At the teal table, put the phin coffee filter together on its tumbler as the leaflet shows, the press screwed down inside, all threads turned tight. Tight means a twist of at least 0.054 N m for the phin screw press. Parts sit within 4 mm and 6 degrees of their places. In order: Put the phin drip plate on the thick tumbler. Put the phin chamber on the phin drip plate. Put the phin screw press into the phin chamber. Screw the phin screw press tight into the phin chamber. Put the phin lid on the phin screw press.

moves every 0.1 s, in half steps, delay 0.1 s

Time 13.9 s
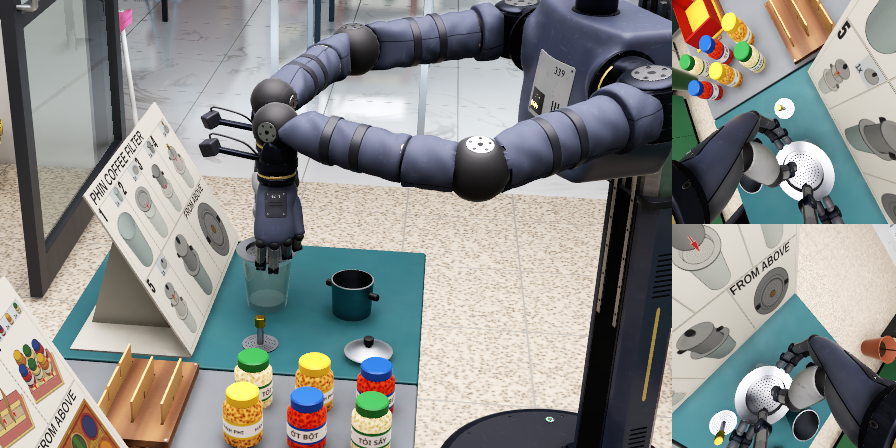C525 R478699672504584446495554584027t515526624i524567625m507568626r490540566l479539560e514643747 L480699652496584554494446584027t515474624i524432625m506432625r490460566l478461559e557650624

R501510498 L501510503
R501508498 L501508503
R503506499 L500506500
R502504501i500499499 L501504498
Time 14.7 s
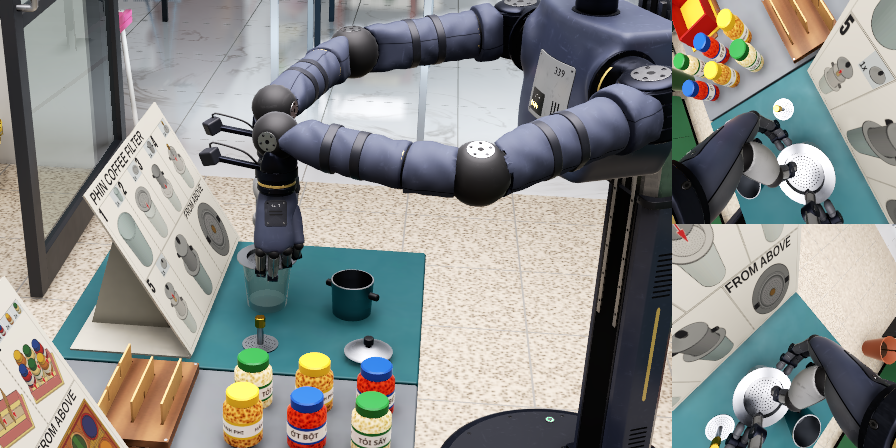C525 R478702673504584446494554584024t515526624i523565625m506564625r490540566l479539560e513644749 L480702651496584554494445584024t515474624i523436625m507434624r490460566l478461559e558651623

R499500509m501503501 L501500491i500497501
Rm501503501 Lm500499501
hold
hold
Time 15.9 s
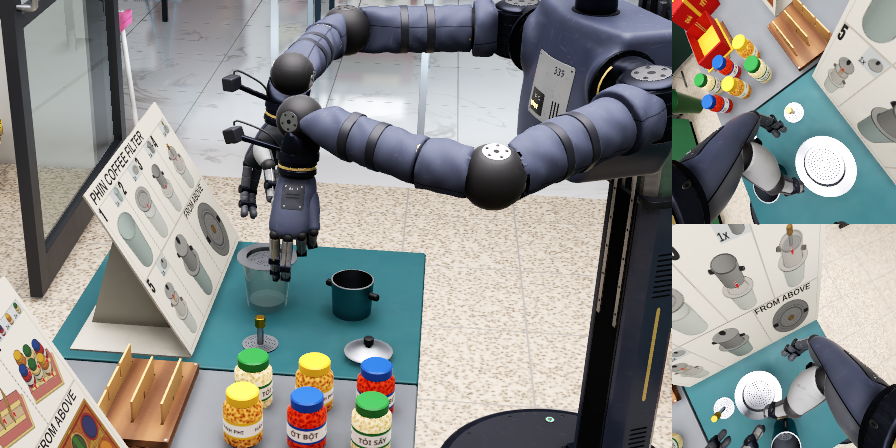C525 R474689680504574433451560564085t515497625i523597626m507597626r490540566l479539560e510640770 L488697650500590544510456589082t515501625i523404626m506405626r490460566l478461559e562650616

R485464519476452534500 L548500516478528506500
R482466520477454535500 L550506517478528506500m500499500
R482466520476454537500 L548512516478528506500
R484464521475452536500 L548518516478528506500
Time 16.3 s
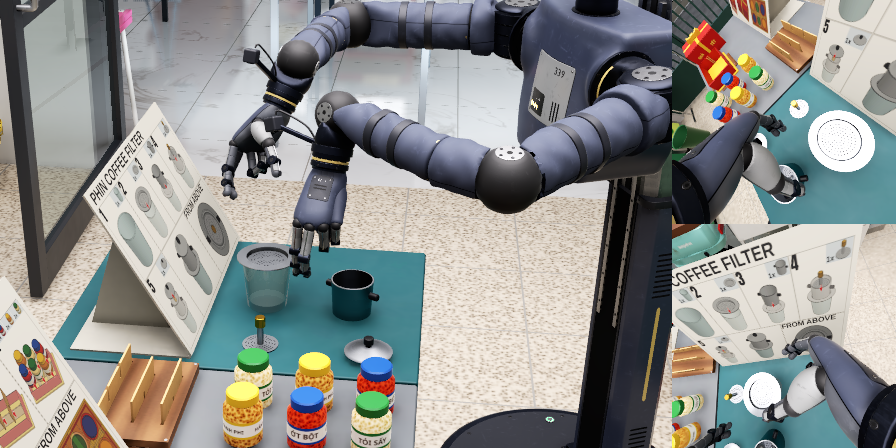C525 R471681684511564424419550530089t515495625i523598626m507598625r490540566l479539560e512642788 L499698653503596527531473591085t515503624i523403626m506403626r490460566l478461559e566648611

R484464521475452536500e519512559 L544520516479528504500
R483464518475452536500e517510547 L539520516481526505500
R483466518477454535500 L534518513484522504500
R484468516478456534500 L532516509485518503500
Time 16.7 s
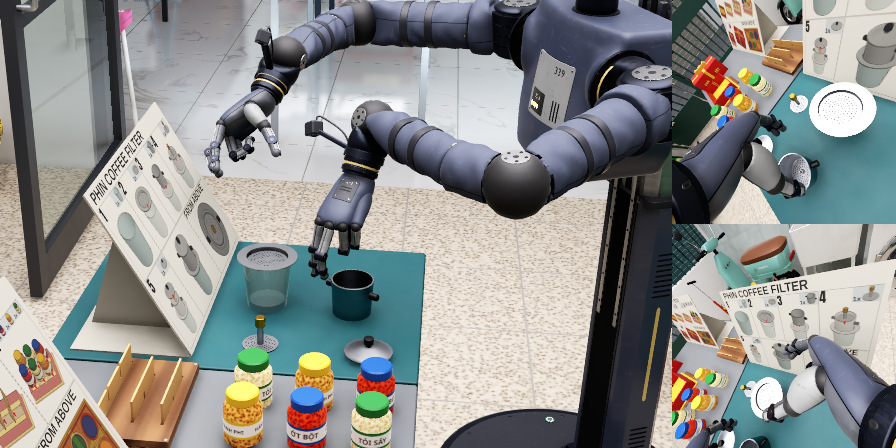C525 R468673688524554419404528491089t515495625i523598626m507598625r490540566l479539560e516645801 L508702655502599512549489586085t515503624i523403626m506403626r490460566l478461559e569649608

R485470514480462530500 L526514508486516504500
R487474511482468527500 L521512508489514503500
R491482508486476520500 L518510506492510502500e501496498
R495488504492484514500 L514506504495508501500
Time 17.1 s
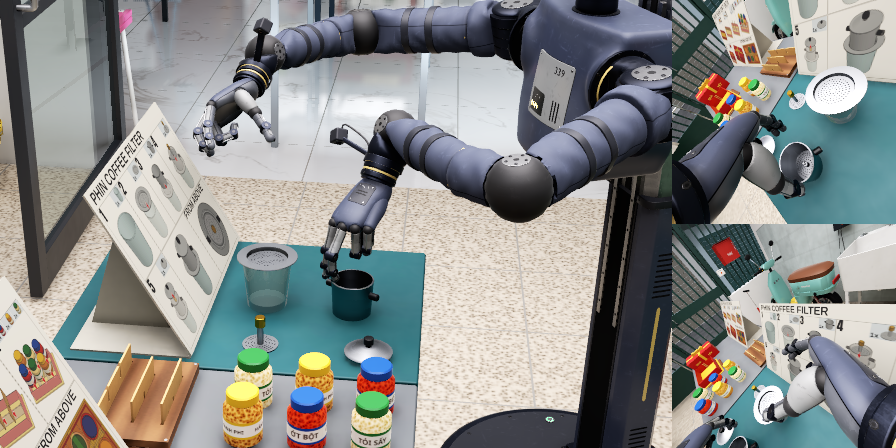C525 R465666691535549420408503462089t515495625i523598626m507598625r490540566l479539560e518652804 L513705657501600502560498580085t515503624i523403626m506403626r490460566l478461559e570650607

R499494502496490507500 L508502502
L503502502498502499500
hold
hold
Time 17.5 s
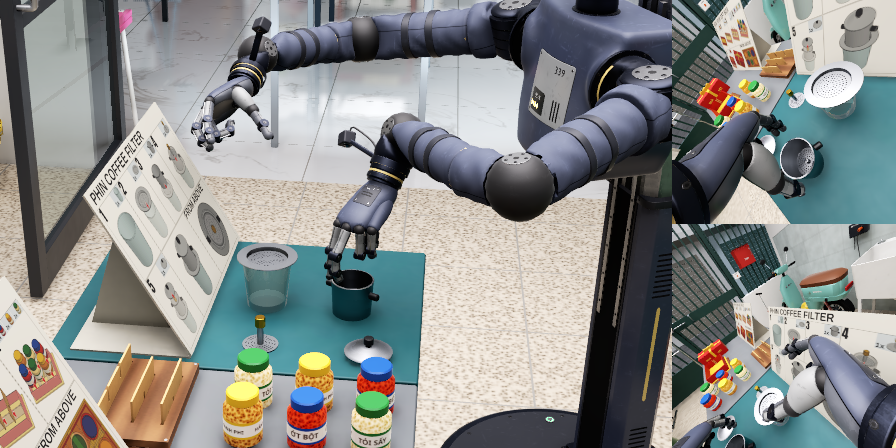C525 R465665691537548421409500458089t515495625i523598626m507598625r490540566l479539560e518654803 L514705657500600500562500579085t515503624i523403626m506403626r490460566l478461559e570649607

hold
L500516500500498500500
L500532500
L500538500
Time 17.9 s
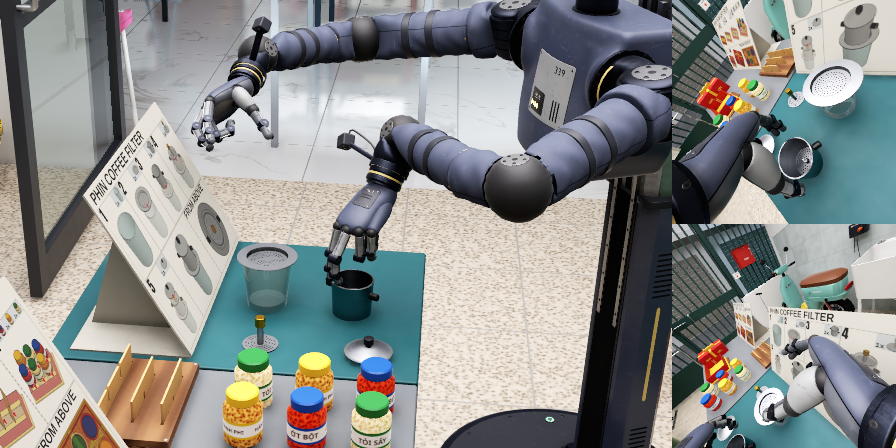C525 R465665691537548421409500458089t515495625i523598626m507598625r490540566l479539560e518654803 L514708657501600500561500579085t515503624i523403626m506403626r490460566l478461559e570650607

L500534500t500496500i500503500m500504500
L501532498t500488500i500511500m500511500
L501526498t500488500m500511500
L501516498t500489500i500510500m500512500
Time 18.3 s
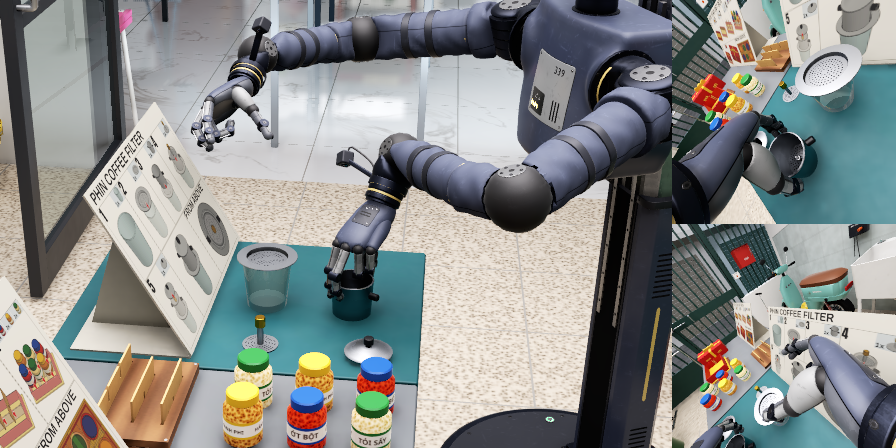C525 R465665691537548421409500458089t515495625i523598626m507598625r490540566l479539560e518654803 L514716657501600500561500579067t515494624i523412626m506412626r490460566l478461559e570655608

Lt500501500i500510500m500511500
Lt500496500i500501500m500501499
Lt501486500i500501500m500502499r500500498l501500498
Lt501475498i500503499m500503498r500500497
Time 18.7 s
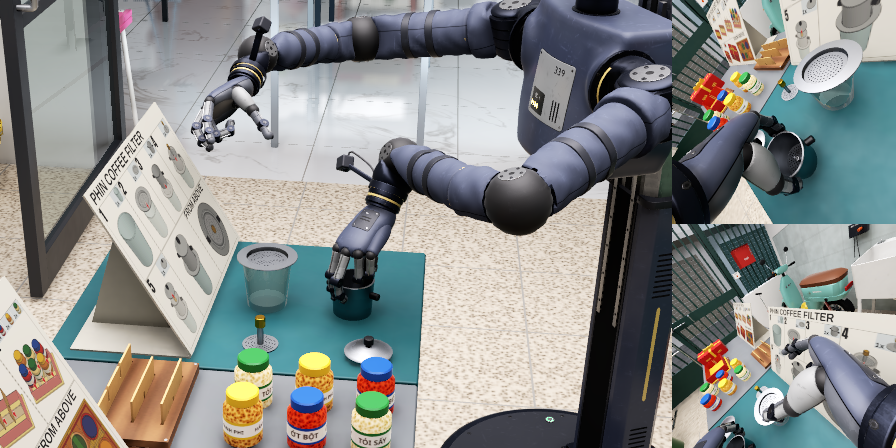C525 R465665691537548421409500458089t515495625i523598626m507598625r490540566l479539560e518654803 L514716657501600500561500579064t515495624i524416626m506416625r490460566l478461559e570655608

Li499507500m500508499l501500497
L500498500i499512499m500512498r500500497
L500480500499510502500m500513498r500500497l501500498e502482492
L499460502499520502500l500500498e507468483
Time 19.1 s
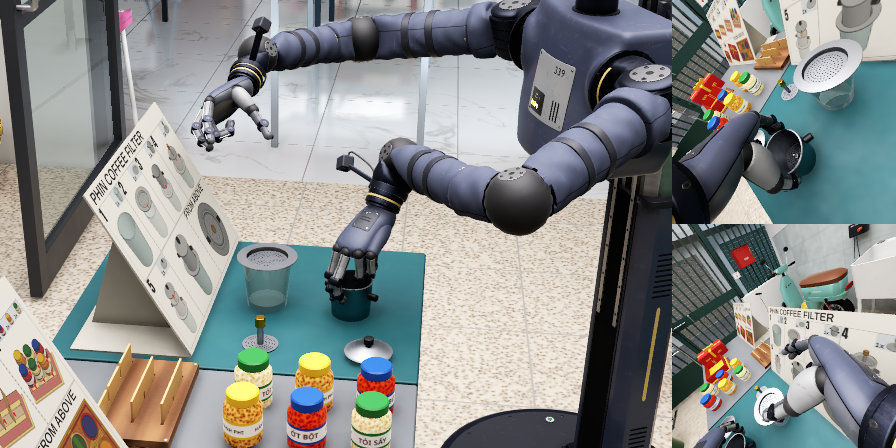C525 R465666691537548421409500458089t515495625i523598626m507598625r490540566l479539560e518654803 L514716657501600500561500579061t515490624i524414625m507414625r490460562l479461556e570655608

L495442501500530500500t501479498r500500497l500500498e513460477
L489432503500538500500e517454475
L476426502500542500500t502479498r500499497l500499498
L463428504500544500500
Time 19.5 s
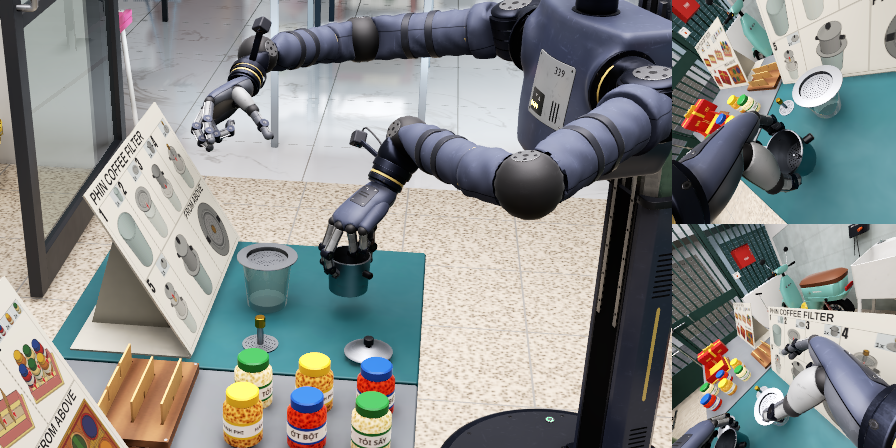C525 R465665691537548421409500458089t515495625i523598626m507598625r490540566l479539560e518654803 L511701657500600499581500559061t515491624i524414625m507415625r490460559l479460553e573645603

L455440506502542501500
L455452506502536501500r500499498l500499498
L463464504500526500500
L473472503500520500500
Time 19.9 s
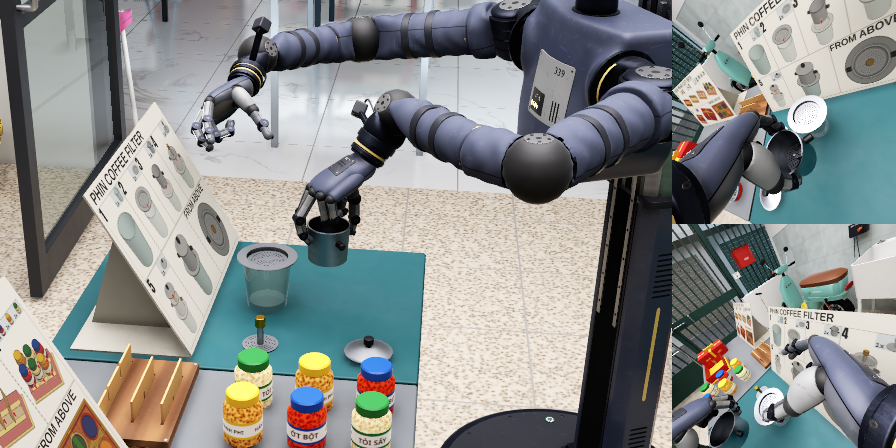C525 R465665691537548421409500458089t515495625i523598626m507598625r490540566l479539560e518654803 L503691658500600500593500537061t516491624i524414625m507415625r490459557l478459552e575640602

L485486503r499498499l500499500
hold
hold
hold
L477500503
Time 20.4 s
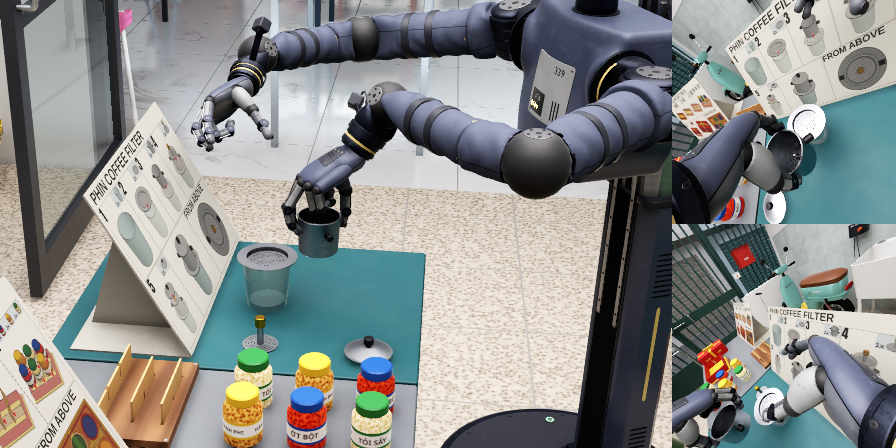C525 R465665691537548421409500458089t515495625i523598626m507598625r490540566l479539560e518654803 L500689659500600500595500531061t516491624i524414625m507415625r490457556l478458551e574639602

L450500506e472494525
L432500509
L427500511
L436500511
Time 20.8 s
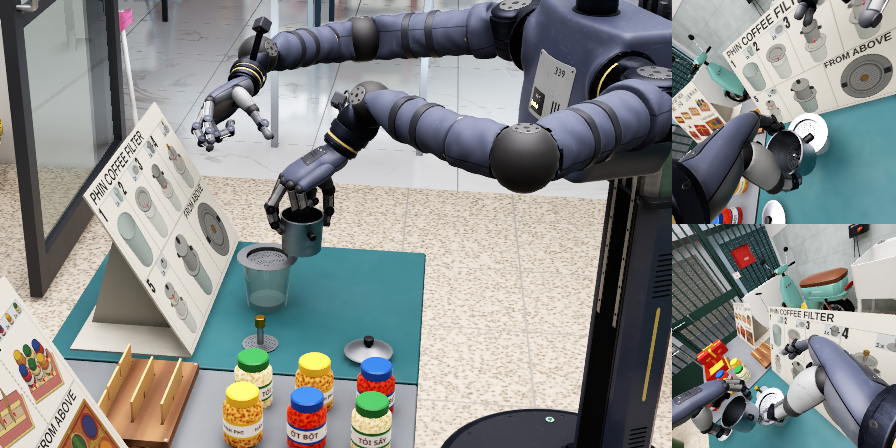C525 R465666691537548421409500458089t515495625i523598626m507598625r490540566l479539560e518654803 L489689660500600500595500531061t516491624i524414625m507415625r490457556l478458551e567638609

L449502508
L467510504
L483518502
L496522500
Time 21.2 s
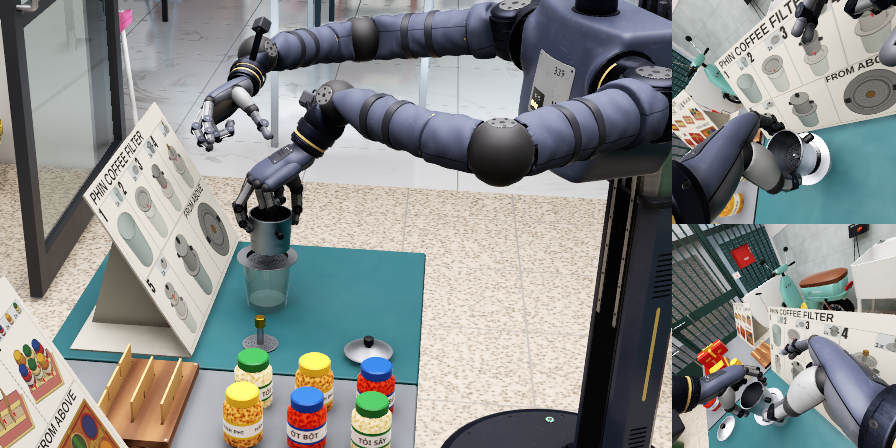C525 R465665691537548421409500458089t515495625i523598626m507598625r490540566l479539560e518654803 L480690662500600500595500531061t516491624i524414625m507415625r490457556l478458551e563639614

L500522500
L500518500
L500514500t500484499i499508500m500508499
L502508501t500495500i500503500m500503500
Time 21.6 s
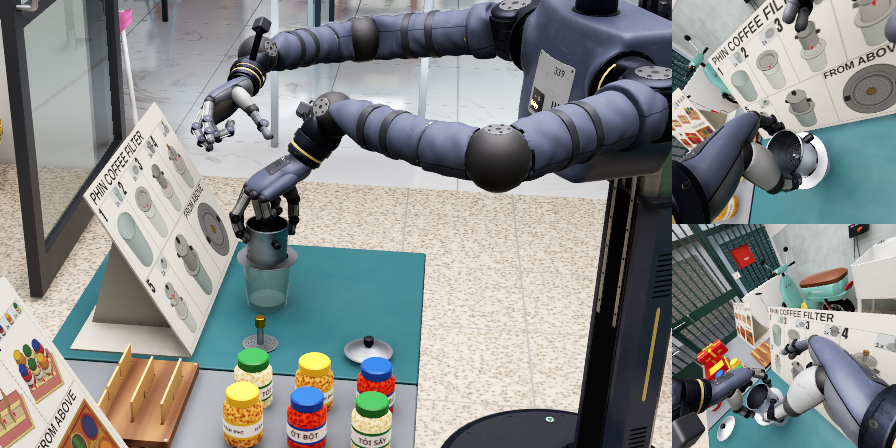C525 R465665691537548421409500458089t515495625i523598626m507598625r490540566l479539560e518654803 L479695662500600500595500531061t516491624i524414625m507415625r490457556l478458551e563642614

L502504501t500501500i500499500m500499500
Lt500502500i500498500m500498500
Lt500503500i500497500m500497500
Lt500504500i500496500m500496500
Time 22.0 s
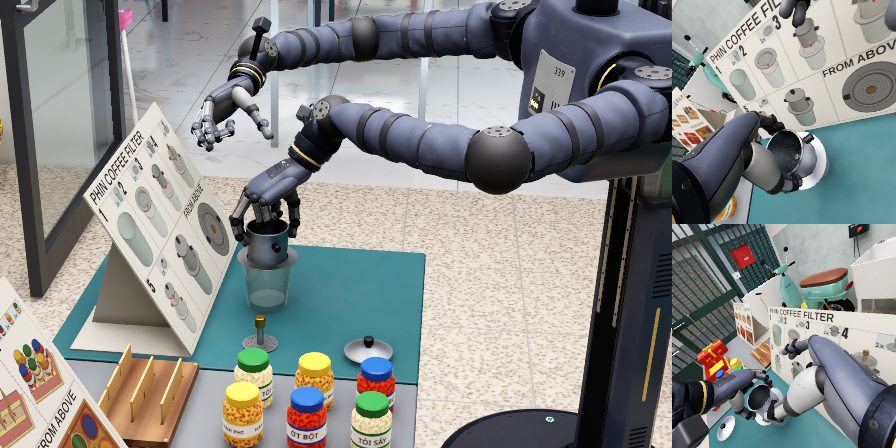C525 R465665691537548421409500458089t515495625i523598626m507598625r490540566l479539560e518654803 L479696662500600500595500531065t515493624i524413625m507414625r490457556l478458551e563643614

Lt500508500i500492500m500492500r500502504l501502503
Li500494500r500501503l500501503
Lr500502507l500501504
L500496500t500501500i500501500m500499500r500500504
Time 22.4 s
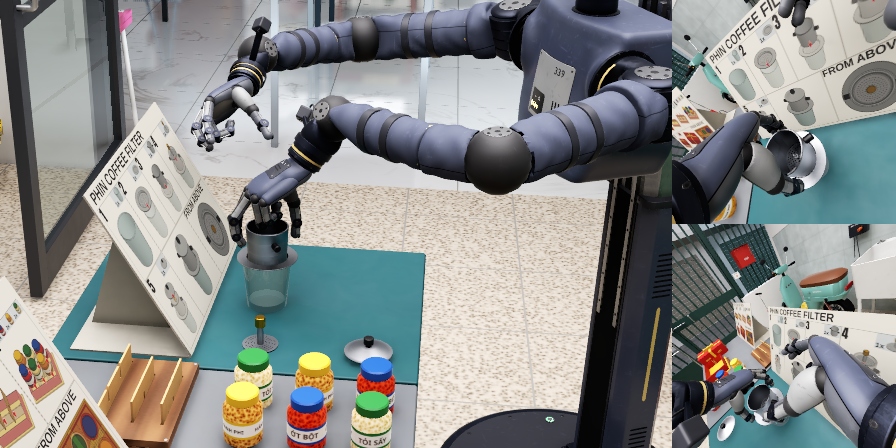C525 R465665691537548421409500458089t515495625i523598626m507598625r490540566l479539560e518654803 L479696662500600500595500531080t515500625i524405625m507406625r490458559l478459553e563643614

L499474497t500499500i500501500r500500504l501502504e502480497
L498450492t500496500i500505500m500504500r500501504l501501504e503470495
L497450468500490500500t500488500i500512500m500512500e506472490
L498466443500480500500t500489500i500513500m500512500
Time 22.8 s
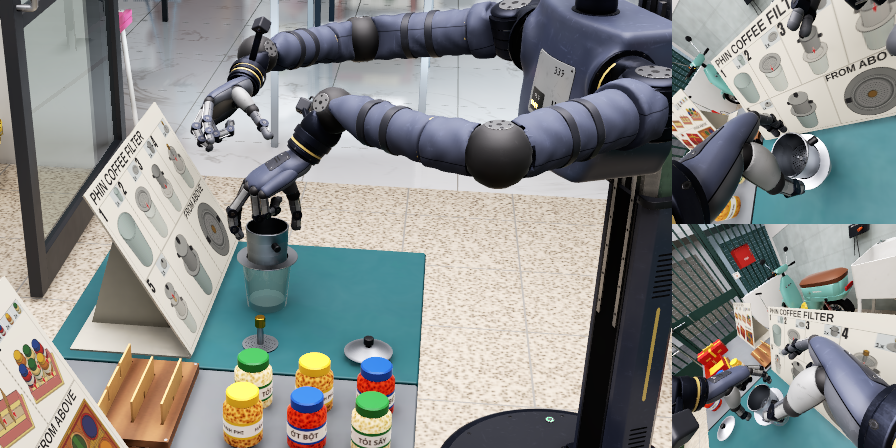C525 R465665691537548421409500458089t515495625i523598626m507598625r490540566l479539560e518654803 L479691661500600500595500531079t515500625i524407625m507406625r490459564l478461558e563639614

L497484413500470500500t500489500i500512500m500512500
L497502397500464500500t500490500i500512500m500512500
L500540403500460500500t499490500i500512500m500512500
L500572424500458500500t500491500i500507500m500511500e505528496
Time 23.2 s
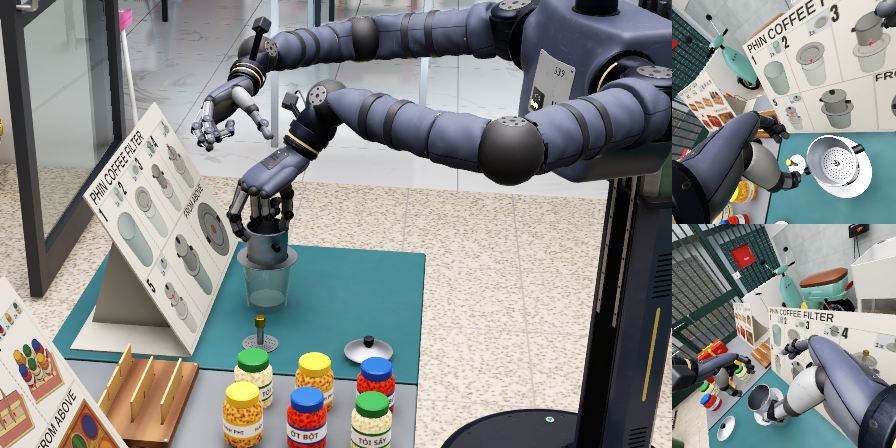C525 R465665691537548421409500458089t515495625i523598626m507598625r490540566l479539560e518654803 L478687642500600500585500553045t515485625i524425625m507424625r490460566l478461559e567639609

L499584449498462499500t500490500i500505500m500505500e495534509
L498576467498470499500t500499500i500502500e489534515
L501560478500478500500t500493498i499506499m500504499r500500499l501500499e494530510
L501544482500484500500t500498500i500501500m500501500r501500500l501500500e495520509
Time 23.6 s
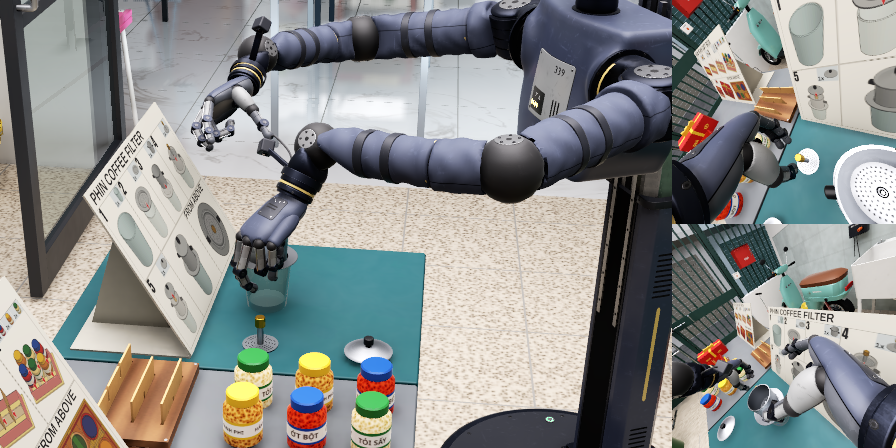C525 R465666691537548421409500458089t515495625i523598626m507598625r490540566l479539560e518654803 L478704631500600500569499573030t515477625i524432625m507431625r490460566l478461559e566646611

L501522491499492502500t500491498i499503499m499504499r500500499l500500499
Lt500500501i500498501m500499501r500500501l500500501
L502498501500500500500m500499500
hold
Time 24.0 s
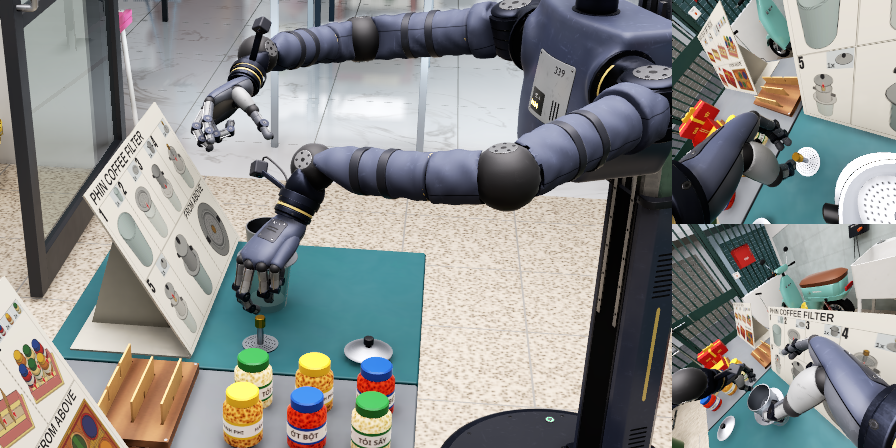C525 R465665691537548421409500458089t515495625i523598626m507598625r490540566l479539560e518654803 L478708630500600500565500576021t515471624i523434625m506434625r490460566l479461559e566647611

Lt500501500
L500500500
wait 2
L499514502
L499526502t500496500i500506499m500504500
